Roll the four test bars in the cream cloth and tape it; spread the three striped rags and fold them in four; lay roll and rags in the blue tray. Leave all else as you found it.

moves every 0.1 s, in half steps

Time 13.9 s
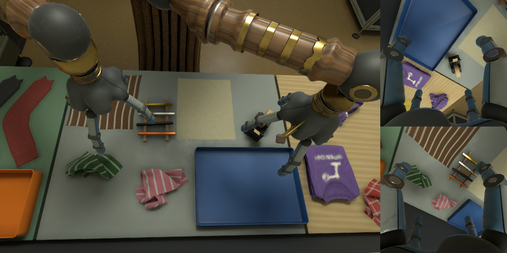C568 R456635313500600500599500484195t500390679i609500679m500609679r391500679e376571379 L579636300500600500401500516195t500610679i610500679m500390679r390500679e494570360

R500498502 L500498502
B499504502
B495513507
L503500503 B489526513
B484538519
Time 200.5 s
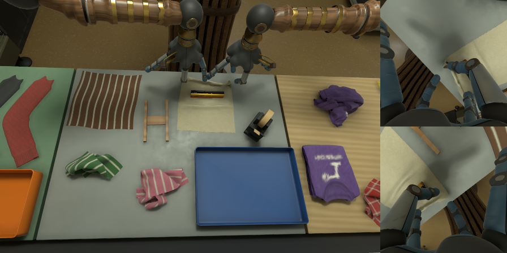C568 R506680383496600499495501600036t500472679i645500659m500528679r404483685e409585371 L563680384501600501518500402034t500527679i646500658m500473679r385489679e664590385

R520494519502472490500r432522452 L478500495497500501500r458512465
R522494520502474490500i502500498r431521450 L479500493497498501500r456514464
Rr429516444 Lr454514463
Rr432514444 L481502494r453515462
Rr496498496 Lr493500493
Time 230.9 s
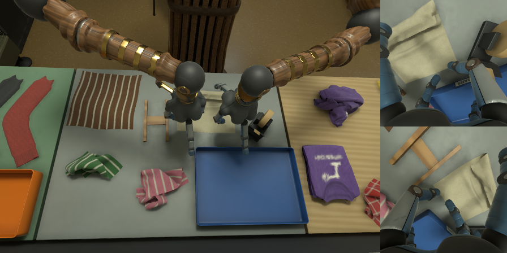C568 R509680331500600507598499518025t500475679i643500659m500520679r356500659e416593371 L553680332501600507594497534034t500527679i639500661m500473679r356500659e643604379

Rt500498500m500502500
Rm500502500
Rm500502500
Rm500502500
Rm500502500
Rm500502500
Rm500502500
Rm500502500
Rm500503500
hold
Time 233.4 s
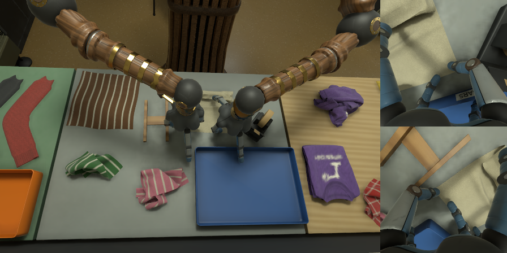C568 R509693329500600508599499514034t500473679i643500659m500527678r356500659e420598372 L554697328500600509594497535033t500527679i639500661m500474678r356500659e639609380

Lm500497502
Lm500495502
hold
L501502503m500494502
L501504503
hold
Lm500496502
hold
Lm500497502
Lt500496501m500498502
Lt500494499m500503500
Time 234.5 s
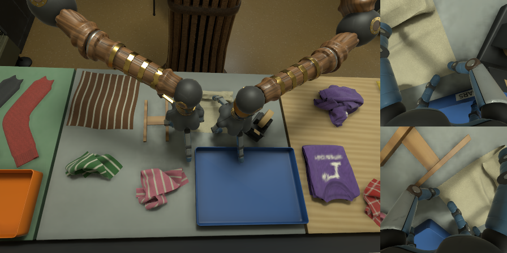C568 R509693329500600508599499514034t500473679i643500659m500527678r356500659e420598372 L554697328500600508594497535033t500526679i639500661m500474678r356500659e639609380

Lt500494499
Lt500494499
Lt500494499m499501500
Lt500494499m499501500
Lt500494499m499501501
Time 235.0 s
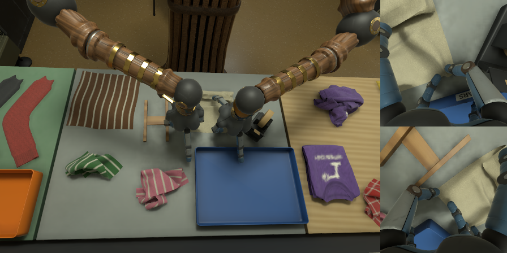C568 R509693329500600508599499514034t500473679i643500659m500527678r356500659e420598372 L554697328500600508594497535018t500516677i639500661m500478677r356500659e639609380

Lt500494499m500501501
Lt500494499m500501501
Lt500494498m500501500
Lt500494498m500501500
Lt500494498m500501500
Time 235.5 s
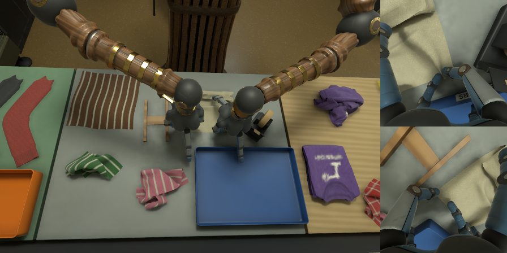C568 R509693329500600508599499514034t500473679i643500659m500527678r356500659e420598372 L554698328500600508594497535007t500508675i639500661m500481677r356500659e639609380

Lt500494498m500502500
hold
L499500502
hold
L497500501t500499499m500502500
hold
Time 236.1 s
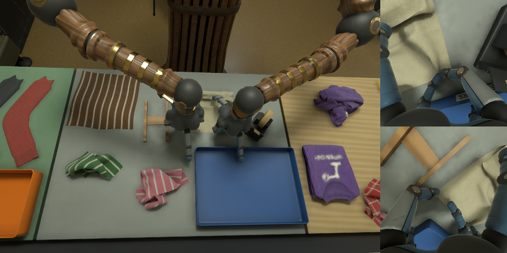C568 R509693329500600508599499514034t500473679i643500659m500527678r356500659e420598372 L554698328500600509594497535000t500502674i639500661m500483676r356500659e638609380

L496500500
L495500502m500502500
L495500502
L496500500m500502500
L496500500m500502500
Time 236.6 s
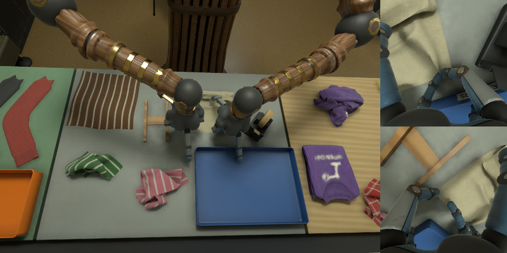C568 R509693329500600508599499514034t500473679i643500659m500527678r356500659e420598372 L553698328500600509594497535000t500504675i639500661m500484677r356500659e638609380

Lm499503500
L497500501
hold
hold
hold
R502502501 L498500504499500502500m500503499
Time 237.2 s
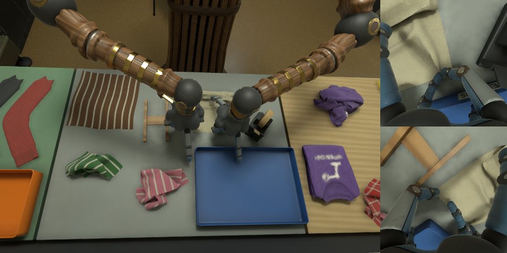C568 R509693329500600508599499514034t500473679i643500659m500527678r356500659e420598372 L552697328500600509594497535000t500505675i639500661m500485677r356500659e637609379

R504506500 L497500503500500506500
R506510500 L497498503501500509500
R506512500500502500500 L496496505500500511500
R507512499 L496494505499500513500
R507510499 L494494504499498513500
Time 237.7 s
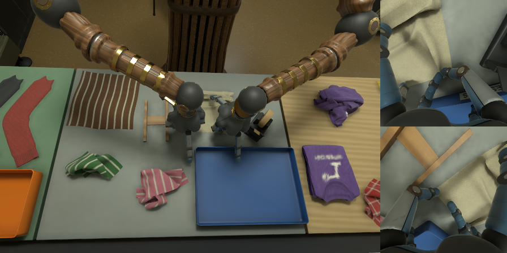C568 R510696328500600509599499513034t500473679i643500659m500527678r356500659e422600372 L551697328492599508594505535000t500505675i639500661m500485678r356500659e640611383

R506508500 L497496503501498509500
R504508502498502499500 L497498503500500506500
L499498502500500504500
R501500503500500500500
Rt500499501
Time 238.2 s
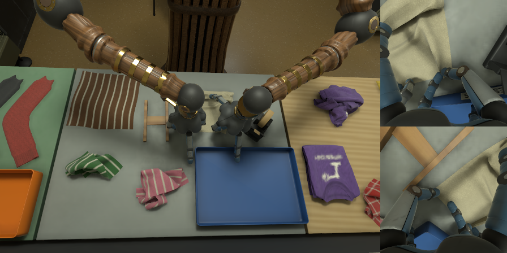C568 R511697328500600508599499513034t500473678i643500659m500527678r356500659e423600372 L550696328486599509593510536000t500504675i639500661m500485678r356500659e641612385

hold
R499500502 L499498502
R499502502
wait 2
Rm500498500
Rt500503500
hold
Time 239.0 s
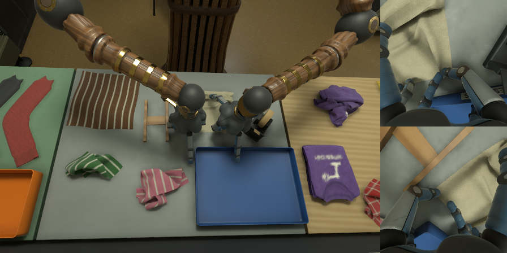C568 R511697328500600508599499513030t500476678i643500659m500526678r356500659e423600372 L550696328486599509593510536000t500504675i639500661m500485678r356500659e641612385

Rm500498500
Rm500498500
Rm500498500
Rm500498500
Rm500498500
Rm500498500
Rm500498500
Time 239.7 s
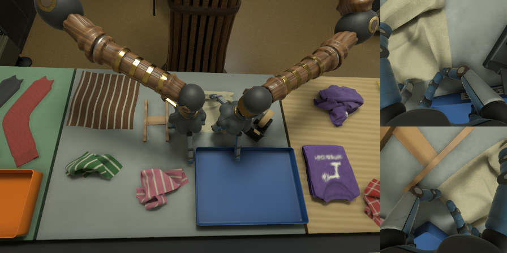C568 R511697328500600508599499513025t500478678i643500659m500523678r356500659e423600372 L550696328486599509593510536000t500504675i639500661m500485678r356500659e641612385

Rm500498500
Rm500498500
Rm500498500
Rm500498500
Rm500498500
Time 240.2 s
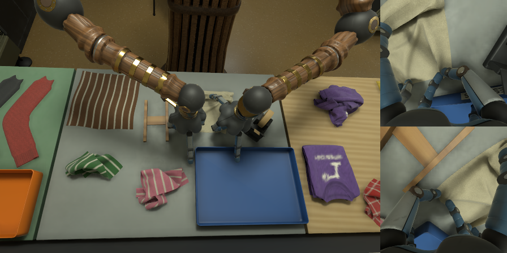C568 R511697328500600508599499513022t500478678i643500659m500519678r356500659e423600372 L550696328486599509593510536000t500504675i639500661m500485678r356500659e641612385

Rm500498500
Rm500498500
Rm500498500
Rm500498500
Rm500498500
Rm500498500
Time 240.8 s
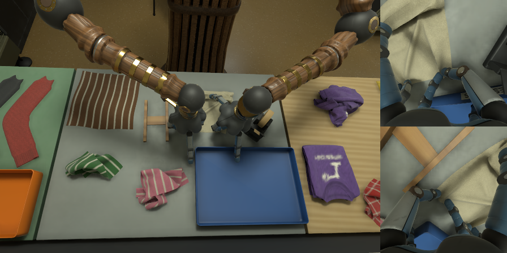C568 R511697328500600508599499513018t500478678i643500659m500516678r356500659e423600372 L550696328486599509593510536000t500504675i639500661m500485678r356500659e641612385

Rm500497499
Rm500497499
Rm500497499
Rm500497499
Rm500497499
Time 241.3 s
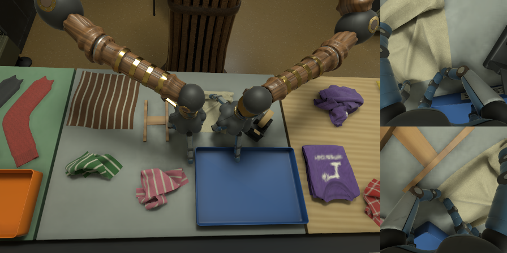C568 R511697328500600508599499513014t500478678i643500659m500511677r356500659e423600372 L550696328486599509593510536000t500504675i639500661m500485678r356500659e641612385

Rm500497498
Rm500497498
Rm500497499
hold
R501502503m500498499
Rm500497498
R503502503500502500500m500497498
R503500503t500500501
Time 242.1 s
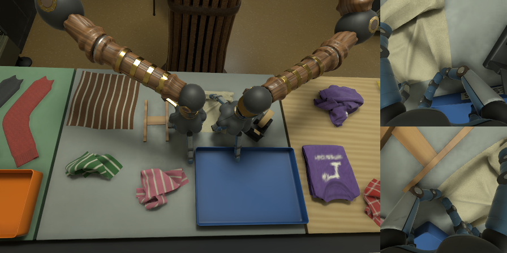C568 R511697328500600508599499512008t500478678i643500659m500505674r356500659e424601372 L550696328486599509593510536000t500504675i639500661m500485678r356500659e641612385

R504500502m500498499
R504500502t500501500m500498499
R506500502501502498500
Rm500498499
Rm500498499
R501500503
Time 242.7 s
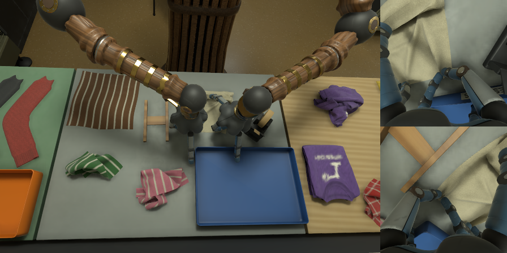C568 R513697328500600509599499511003t500480677i643500659m500502672r356500659e424601372 L550696328486599509593510536000t500504675i639500661m500485678r356500659e641612385

Rm500498499
hold
Rm500499500
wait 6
R501494503 L501494503
R501488503e499490491 L500490504
R500480504 L502484505
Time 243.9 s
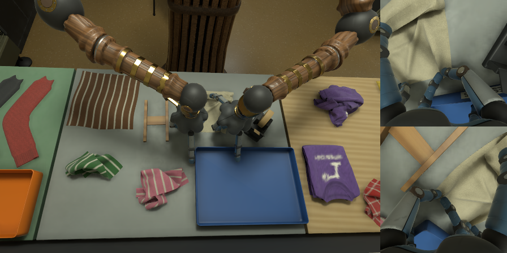C568 R513696328501600508599499511002t500479678i643500659m500501672r356500659e424600371 L550695329486599509593510536000t500504675i639500661m500485678r356500659e642612385

R501476507 L502480505
R503474508 L504478506
R503474508 L503476508
R502474510499500497500 L502476512
R503472514498500495500 L503476514498500499500e512490498
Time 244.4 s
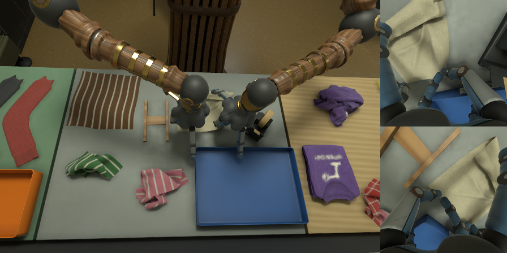C568 R514689330502600508599497511002t500479678i643500659m500501672r356500659e422598371 L551689331486599508593510536000t500504675i639500661m500485678r356500659e644611386

R502470520498500495500 L503472519
R503470523500500494500 L505470524
R503472525500502494500 L505472526500500500500
R502474527498502495500 L505474526
R501476529498500495500 L504476528498500499500
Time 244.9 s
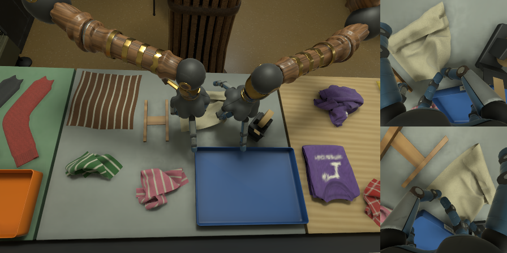C568 R514682335507600506599493510002t500479678i643500659m500501672r356500659e416598375 L552682336486599507593510536000t500504675i639500661m500485678r356500659e649609388

R503476529 L502478531
R502478531499500497500 L501478533498500499500
R501478533497500497500 L501478533497500501500
R501480535 L501480533
R501482533498500499500 L502482531498500499500
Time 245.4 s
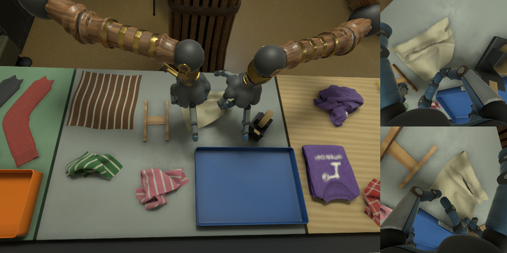C568 R515676344510599504599490511002t500479678i643500659m500501672r356500659e411598379 L553676345486599504593511536000t500504675i639500661m500485678r356500659e653610392

R500488526498500499500e492496503 L500486526
R500490520 L500490520
R500494511 L499496513500502500500
hold
hold
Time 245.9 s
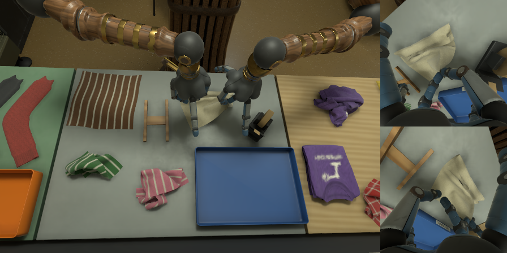C568 R515674347510599503599489511002t500479678i643500659m500501672r356500659e410598380 L553675348487599503593511535000t500504675i639500661m500485678r356500659e654610394

hold
Rt500496500m500502500
Rt500497500
Rt500496500
Rt500497501m500502500
Rm500502500
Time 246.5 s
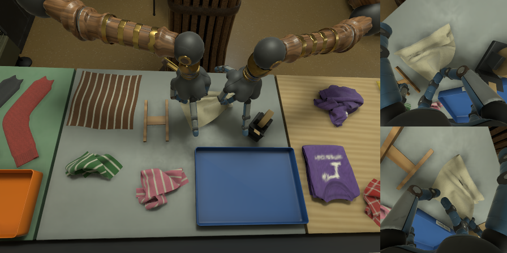C568 R515674348510599503599489511009t500474678i643500659m500503672r356500659e410598380 L553675348487599503593511535000t500504675i639500661m500485678r356500659e654610394

hold
Rt500499500m500502500
Rm500502500
hold
Rm500502500
Rm500502500
Rm500502500
Rm500503501
R500504494502506501500m500503501 L501504503498504504500
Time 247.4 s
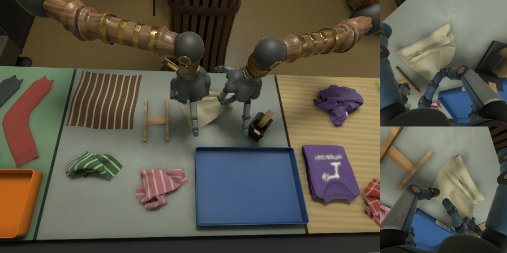C568 R515674347510599503599489510016t500473678i643500659m500509672r356500659e410598380 L552675348486599503593512534000t500504675i639500661m500485678r356500659e654610394

R502510484503514503500m500503501 L501512503494510508500
R504516474504520506500m500503501 L501518503493514512500
R504520469504522506500m500503502 L501520503494516515500
R505524472504524506500m500504502 L502522501494516515500
R505524476504522506500 L499522502492514514500
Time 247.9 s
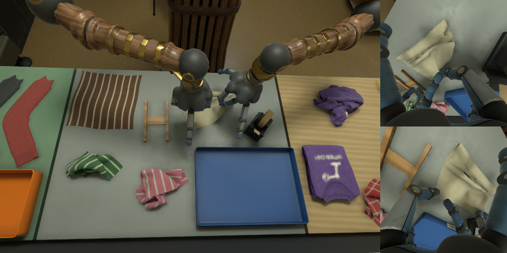C568 R516680340506600507599494490020t500473678i643500659m500513674r356500659e416601377 L552681348475597500595524520000t500504675i639500661m500485678r356500659e659611400

R508524482502518505500m500503501 L499522502493512512500
R509526484502514505500m500503501 L501520503495512511500
R512530488502510505500m500503501 L502520501495510511500
R513532490500510504500m500503501 L502522501495510511500
R514530493500510504500m500503501 L499522502497510512500
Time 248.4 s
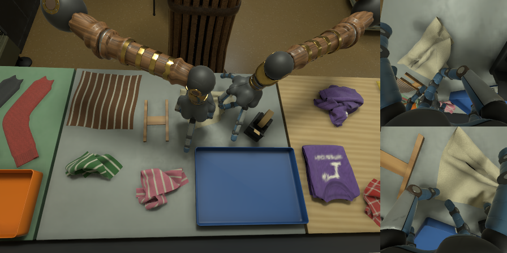C568 R519688336502600509597500478025t500473678i643500659m500518676r356500659e424605375 L552687348465594499593535509000t500504675i639500661m500485678r356500659e662612407

R514528493500508504500m500503501 L500518500498508510500
R511524494500506504500m500503501 L500514500497506507500
R508518497499506502500m500503501 L499510502498504506500
Rm500503501 L499506502498502504500
R499500502m500503501
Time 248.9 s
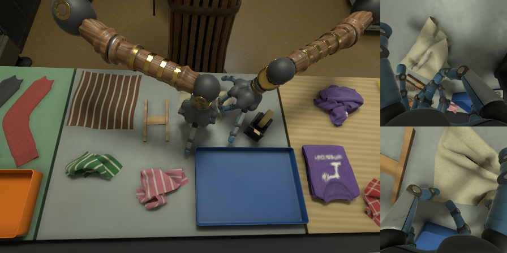C568 R522693334500600509596502473029t500473678i643500659m500522677r356500659e429607374 L552690348459591500591541504000t500504675i639500661m500485678r356500659e663613410

Rm500503501
Rm500503501
R499500502m500503501
R500504500m500503501e505494493
R500508500
R500512500500498500500m500502500
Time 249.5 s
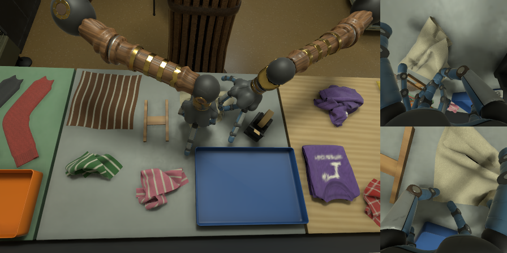C568 R522694334501600509596502473033t500473678i643500659m500526679r356500659e429607374 L552690348460591500591540504000t500504675i639500661m500485678r356500659e663613410

R499514502
R499512502500498500500
R500510500
hold
hold
